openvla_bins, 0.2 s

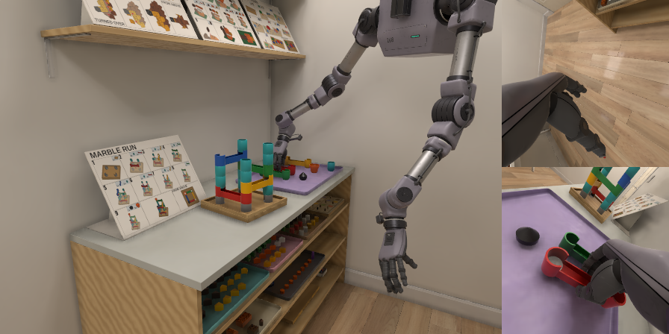R 154 2 1829, 0 97 24, -52 21 -83, 22, tips 15 28 124, 22 65 125, 5 66 125, -11 40 64, -27 38 58. L 447 322 1032, 50 86 0, 76 -44 49, 96, tips 15 12 123, 26 -105 124, 5 -106 125, -16 -106 122, -40 -102 103. Base. Camera 1224, 0 -97 -24

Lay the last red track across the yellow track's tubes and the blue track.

128 104 121 128 128 128 19 128 128 128 128 128 128 128 127 128 128 128 126 128 128 127 128 128 128 128 128 128 255 128 128 128 128 128 128 128 128 128 128 128 128 128 128 128 128 128 128
